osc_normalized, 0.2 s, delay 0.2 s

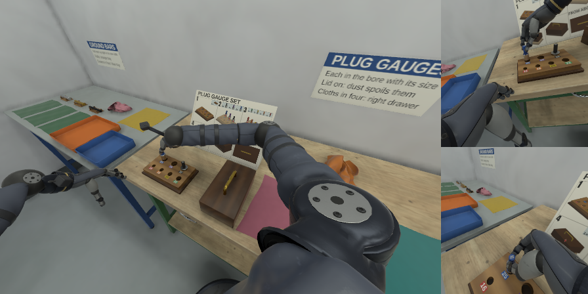R 666 -184 994, 34 39 -85, 76 -64 1, 3, tips 16 34 124, 16 58 125, 7 45 62, -10 43 56, -22 42 51. L 638 48 944, -24 -23 -94, -62 78 -3, 96, tips 15 12 123, 21 -106 124, 4 -106 125, -13 -107 122, -28 -104 102. Base. Head -41 41. Camera 114 -56 1452, 56 -50 -66, -66 -75 0

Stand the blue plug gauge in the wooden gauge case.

[-0.002, 0.004, -0.024, -0.007, -0.006, 0.001, 1.00, 0.000, 0.000, 0.000, 0.000, 0.000, 0.000, 0.000, 0.000, 0.000, 0.000, 0.000, 0.000, 0.000, 0.000, 0.000, 0.000, 0.000, 0.000, 0.000, 0.000, 0.000, -1.00, 0.000, 0.000, 0.000, 0.000, 0.000, 0.000, 0.000, 0.000, 0.000, 0.000, 0.000, 0.000, 0.000, 0.000, 0.000, 0.000, 0.000, 0.000, 0.000, 0.000]
